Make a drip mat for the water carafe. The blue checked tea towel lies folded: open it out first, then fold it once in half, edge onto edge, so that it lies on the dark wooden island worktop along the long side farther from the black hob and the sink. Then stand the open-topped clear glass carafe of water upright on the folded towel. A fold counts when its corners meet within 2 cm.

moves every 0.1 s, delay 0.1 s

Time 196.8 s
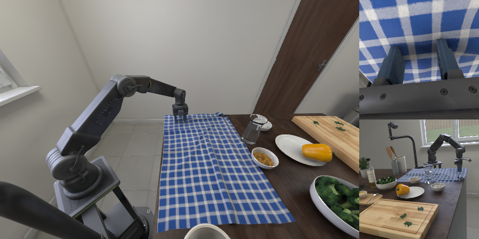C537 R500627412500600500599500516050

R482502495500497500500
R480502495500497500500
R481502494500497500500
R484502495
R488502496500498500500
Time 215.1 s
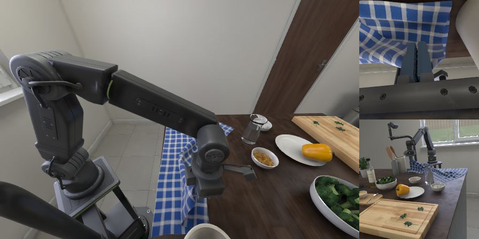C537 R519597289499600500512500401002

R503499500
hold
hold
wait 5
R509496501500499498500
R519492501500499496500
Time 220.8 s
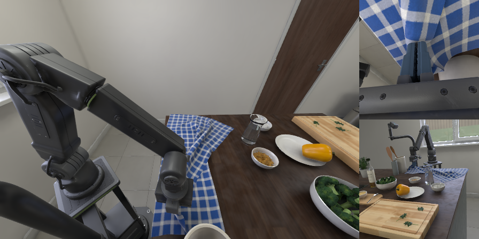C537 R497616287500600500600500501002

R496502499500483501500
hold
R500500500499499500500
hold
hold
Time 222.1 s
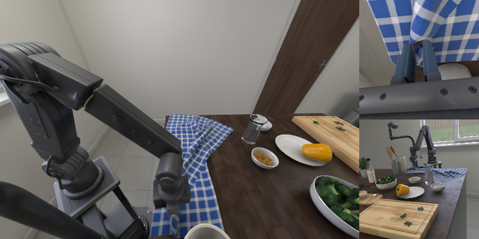C537 R496616286500600499599500516024

hold
hold
R500497500500500500504
R500488500
R500478502
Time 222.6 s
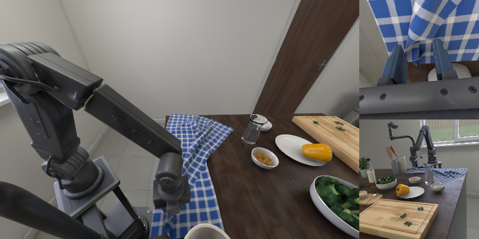C537 R496615286500600499599500516040

R500469509
R500467515
R500478512
hold
hold
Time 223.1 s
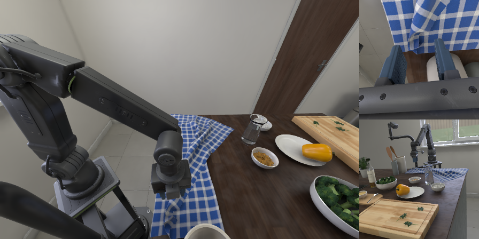C537 R496602291500600499599500516044

hold
hold
R506500512501502500492
R513500526502505500500
R519499539503507500500
R522499545504509500500
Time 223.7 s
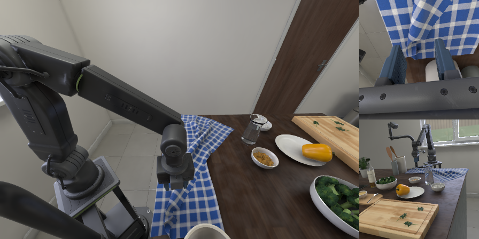C537 R501602300500600502599500510041

R524499549504509499500
R525500551504510499500
R526500552504510500500
R526500552504510500500
R526500551504510500500
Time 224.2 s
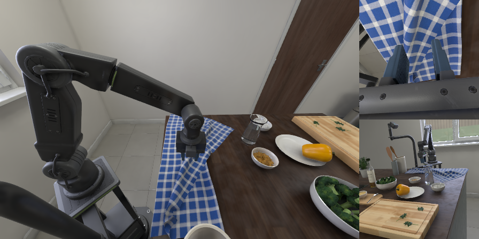C537 R513602327501600508600500492036

R527500550504510499500
R529501550505510499500
R531502549506511498500
R533503548509512496500
R536503546512513494500
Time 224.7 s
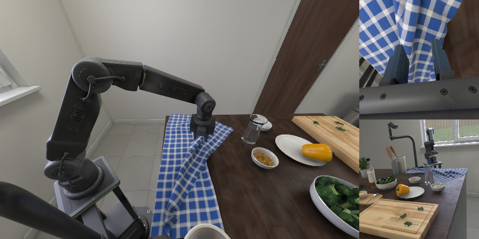C537 R528603353506598517596499473036

R538504545514513493500
R540505544515513493500
R541506543515514492500
R542506542514515492500
R542506541515516492500
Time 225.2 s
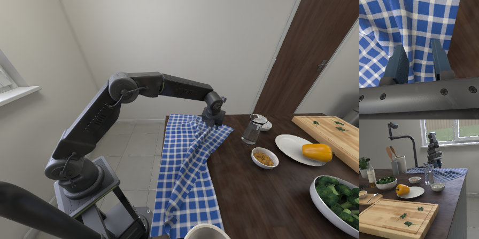C537 R549605377524590537586498450036

R543508538517515491500
R543512532516511490500
R541515526513507490500
R537516519511504490500
R531515513510503491500
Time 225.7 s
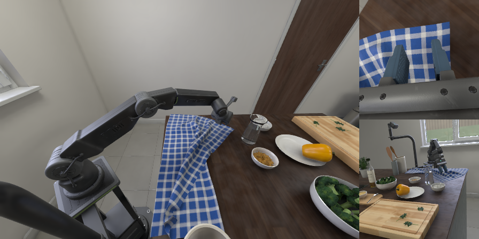C537 R569612393544573552576500435036

R524512507508502492500
R518508504506502494500
R510504502
R504502500
hold
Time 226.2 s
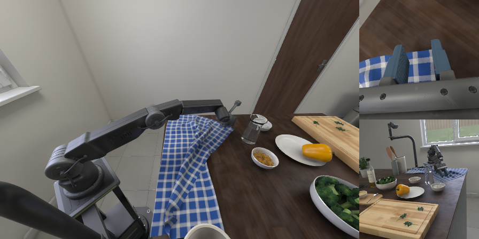C537 R577616396551564557574500433036

hold
hold
R504506498501500498500
R508512497502500497500
R509517496503500498500
R507516497503500498500
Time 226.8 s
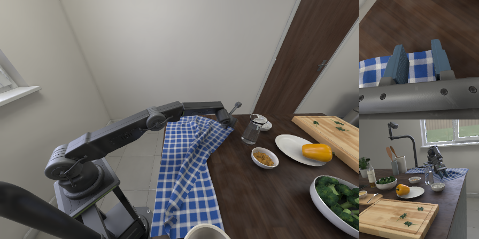C537 R579619395553562558574500433036

R504514498
R501510500
R500505500
hold
hold
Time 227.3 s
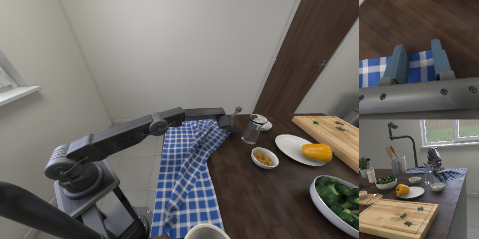C537 R580623394554560560574500433036

R499505500499500501490
R499505500499500501490
R500505500500500501490
hold
hold
R499505500499500500490
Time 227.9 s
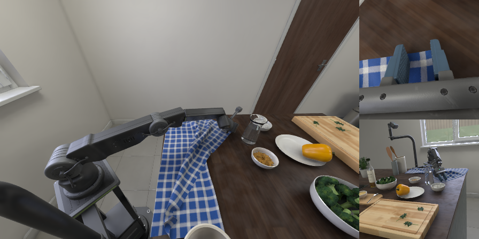C537 R581623394554560560574500433027

R498505500499500501490
R499505500500499501490
R499505500500499501490
R499505500499500501490
R499505500499500501491
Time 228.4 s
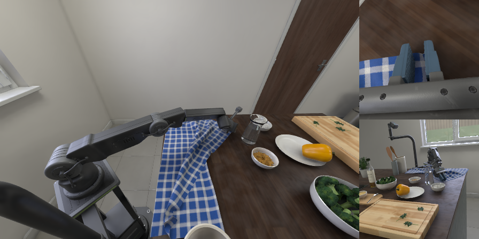C537 R580623394554559560575500434017

R499505500499500501491
R499505499500500501493
R499505500500500501495
hold
hold
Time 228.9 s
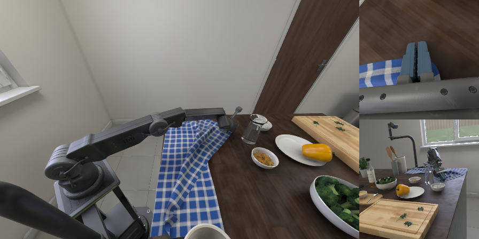C537 R580623395554560560575500433003

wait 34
R497500501499500501500
R494491504498500502500
R494487505
R497490503
hold
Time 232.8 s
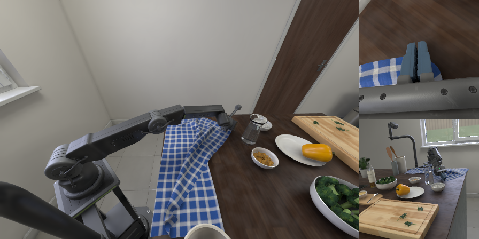C537 R579620396553562559574500433003

hold
hold
R498491505499500499500
R496482511498500498500
R492473518497500497500
R488470521495500496500
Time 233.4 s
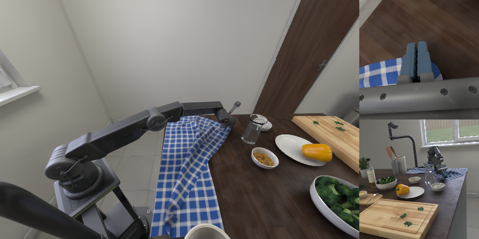C537 R577615399554562558575497433003

R484467526494499495500
R482469528492499494500
R480470529491498494500
R478472529490497494500
R476475529490497494500
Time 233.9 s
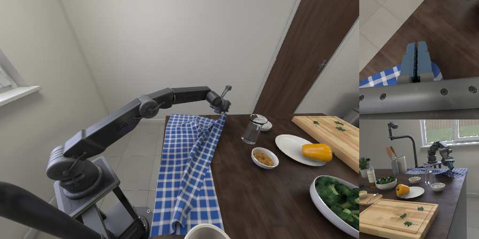C537 R568599413558563551575481437003

R473478529489497494500
R469481528486495495500
R467485526483493495500
R464489524481493495500
R462493522480493495500
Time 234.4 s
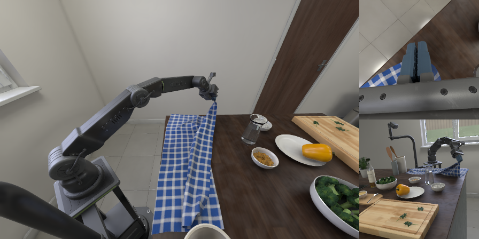C537 R552589427561569539577459451003

R459498519480493497500
R459503515480493498500
R462507510482494500500
R468509506485495501500
R475508503488496501500
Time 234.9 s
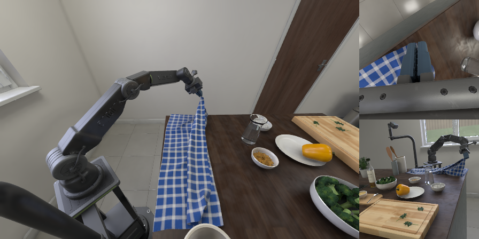C537 R532589435561576522579443477003

R481506502491497500500
R489503501495499500500
hold
R500501500500500501500
hold
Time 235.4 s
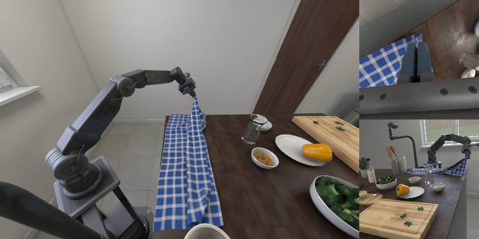C537 R525591435560579515580441487003

hold
hold
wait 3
R491508500500500506500
R482517500499500512500
R474525500499499517500
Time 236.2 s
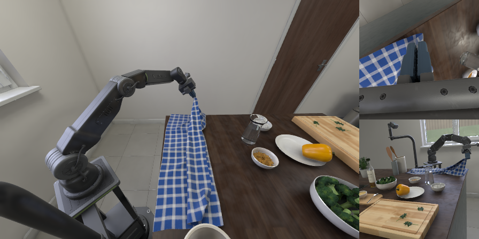C537 R523594435555582515583446487003

R471530499499500520500
R470533498498501519500
R472534497497502517500
R476533497496503514500
R481529498496503511500
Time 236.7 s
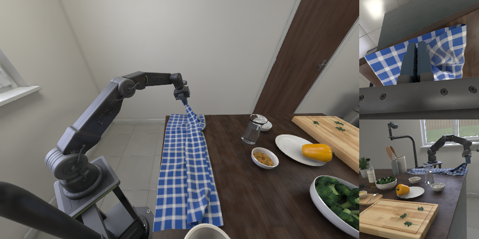C537 R508610434527596511596474486002

R486521499498502508500
R490515498498501506500
R495508499499501504500
R498503500
hold
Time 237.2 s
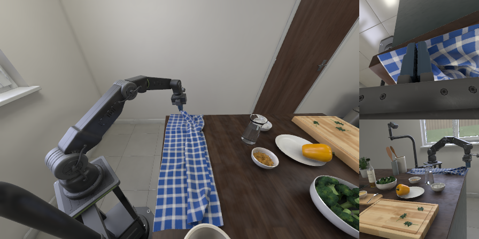C537 R503618434516599506598485484002

hold
R500500500500500500528
hold
hold
hold
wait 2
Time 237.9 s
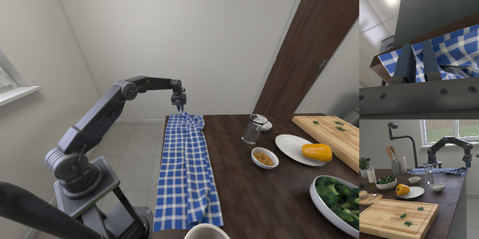C537 R503618434516599506598485484024

hold
hold
R500494500500500500504
R500485500
R500477498
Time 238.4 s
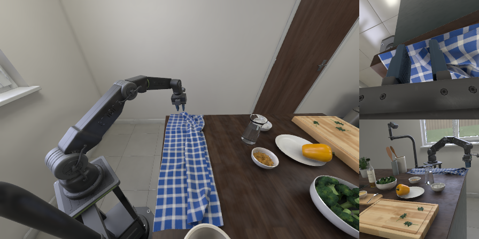C537 R503616433516599506598485484032

R500472494
R501476493
hold
R500498499
hold
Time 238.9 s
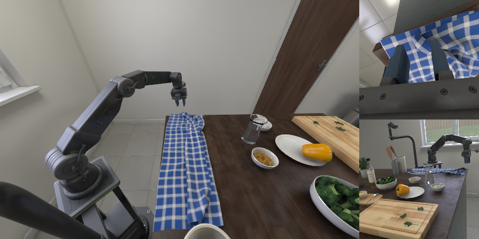C537 R503607431516599506598485484034

hold
R504499487499499501500
R508498473498498503500
R513496460498497505500
R514495453498496506500
R515495447497496506500
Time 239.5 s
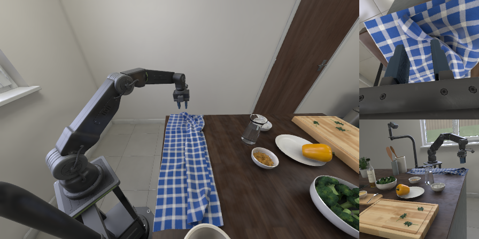C537 R507605416510599504599491489034

R515496446497496507500
R515498446497496506500
R514499446497496505500
R512501445498497503500
R512502445499498501500
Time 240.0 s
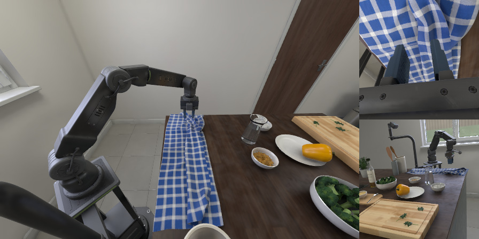C537 R516605385500600500600500496034

R511504445500498500500
R511505445500498500500
R510505445
R510505445499499500500
R510505445499498500500
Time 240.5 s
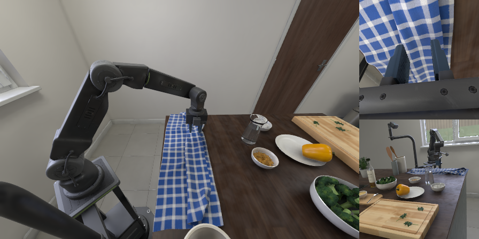C537 R521607359500600500600500499034

R510506445
R510505446500498500500
R510505446
R510505448499498500500
R509505451
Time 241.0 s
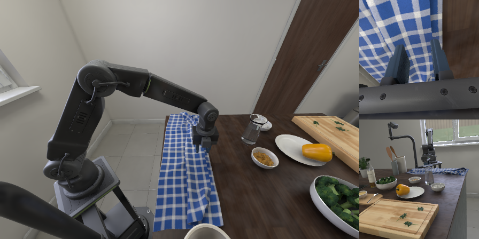C537 R527610331500600500600500502034

R508505457500499500500
R507504464500499500500
R505503473
R504501481
R502501490
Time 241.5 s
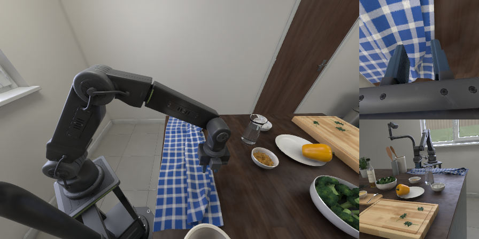C537 R530611313500600500600500504034

hold
hold
R500500500
hold
R500500501502494501510
R499502502506484503500
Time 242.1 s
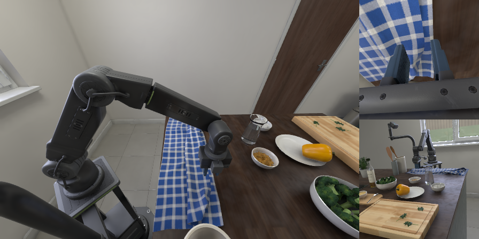C537 R530612313500600501600500506034

R498503502508476505500
R498503502509474505500
R498503503509474505500
R498503503509474506500
R498503502509474506500
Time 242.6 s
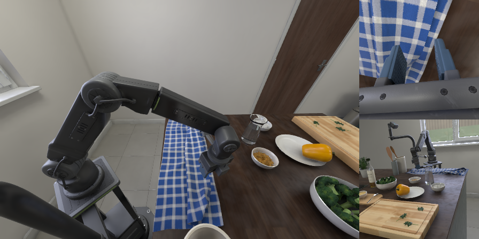C537 R529613314485598514584505554044

R498504501510474505500
R498504501510474505500
R499503501509474505500
R499504501508474507500
R498505500507475510500
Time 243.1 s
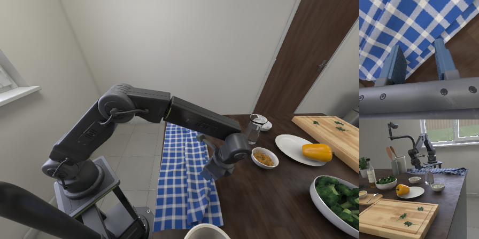C537 R528615314469593519554501584044

R498506499505476513500
R499506499504476514500
R499507498504477515500
R500507497504477515500
R500509497503479514500
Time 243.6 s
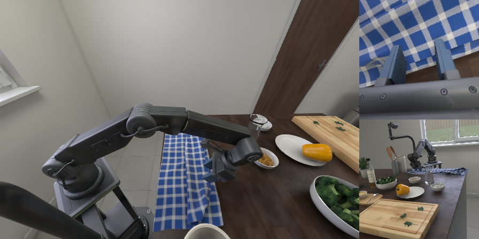C537 R528618313440580506513502599044

R500511498502484510500
R500513499502490506500
R501512499501496503500
R501509500500499501500
R500505500
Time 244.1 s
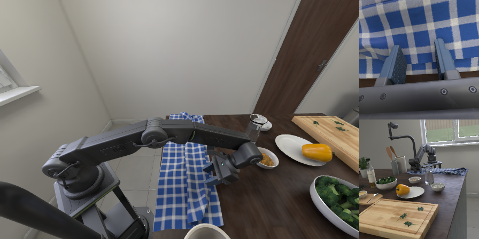C537 R528623313432573497496500600045

hold
hold
R499501500
R499498500
R497498500
R495499500
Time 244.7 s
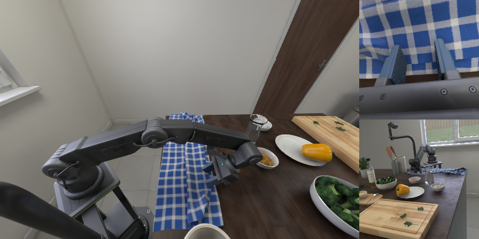C537 R528623313432573497496500600044

R496502500
R499504500
hold
hold
R500502500500500500490
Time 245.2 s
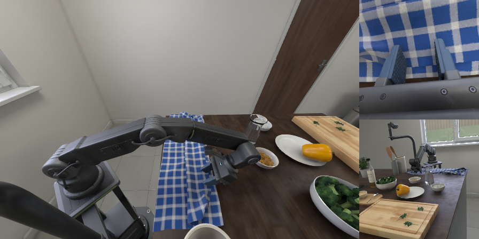C537 R527623313432573497496500600045

R500502500500500500490
R500502500500500500490
R500502500500500500490
R500502500500500500490
R500502500500500500490
R500502500500500500490
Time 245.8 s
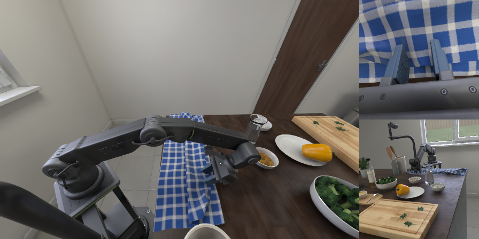C537 R527623313432573497496500600032

R499502500500500500490
R499502500500500500490
R500502500500500500491
R500502500500500500492
hold
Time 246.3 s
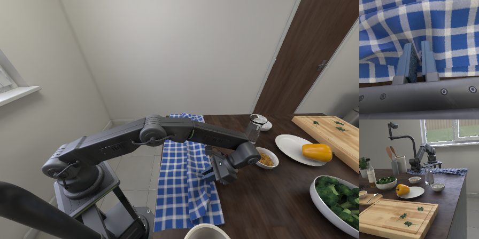C537 R527623313432573497496500600006

R500502500500501500495
hold
hold
hold
R499501500500500499500
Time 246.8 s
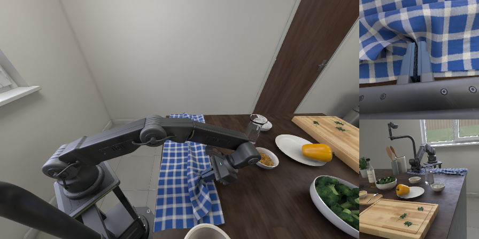C537 R527623313432573498496500600003

R498495500500500495500
R496489499500500491500
R497490499500500493500
hold
hold
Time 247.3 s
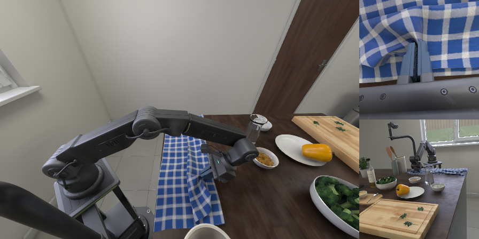C537 R525620313439579498496500600003

hold
hold
R497493500500500494500
R494484500501500489500
R490476500501500484500
R487475500500500482500
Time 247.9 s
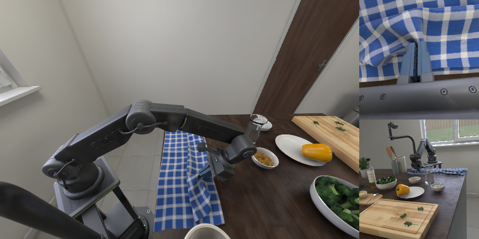C537 R524616313447585499497500600003

R485476500500499480500
R485480500501499479500
R484483500501500478500
R483484499500500478500
R482487499500500478500
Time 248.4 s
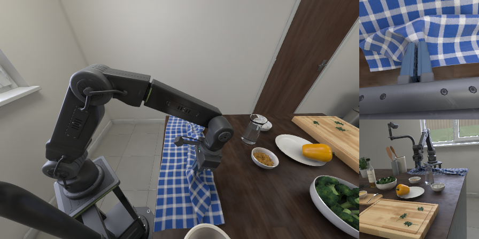C537 R516605312482598500496500600003

R481490499501500478500
R478496500501500478500
R475501500501500479500
R474506499501500480500
R476509499500500482500
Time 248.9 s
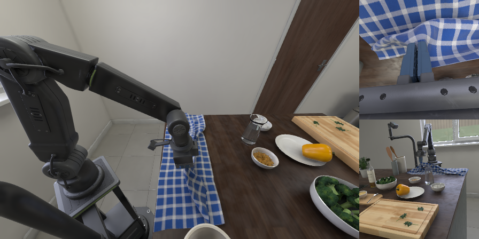C537 R504602312522598501496500600003

R481508500500500485500
R486506500501500489500
R492504500
hold
hold
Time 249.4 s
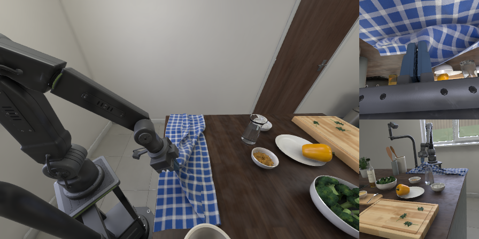C537 R497606312541591502496499600003

R500500500500499500500
hold
hold
hold
R495504499499500501500
R489510499499500503500
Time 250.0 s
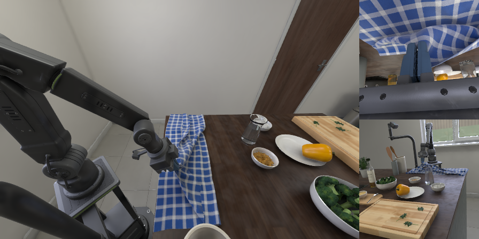C537 R496606312540592502496500600003

R485514499500500505500
R483516499500500506500
R482516499500500505500
R484515499500500505500
R488511499500500504500
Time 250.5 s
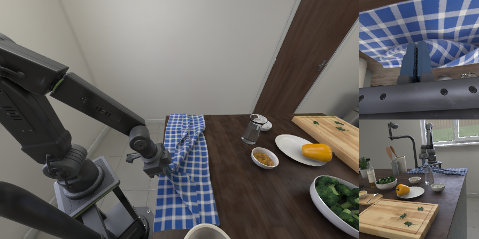C537 R488614311532595502496500600003

R491508499500500503500
R495504500
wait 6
R500500500500500500538
hold
hold
hold
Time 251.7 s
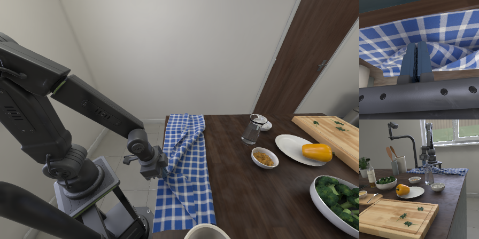C537 R485616311530596501496500600003

hold
hold
hold
hold
hold
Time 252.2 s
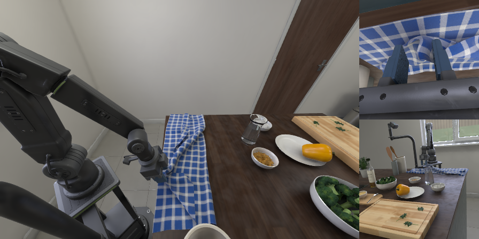C537 R485616311529596501496500600041

hold
R499498500500500500504
R498489500
R497480500500500501500
R500478500500500504500
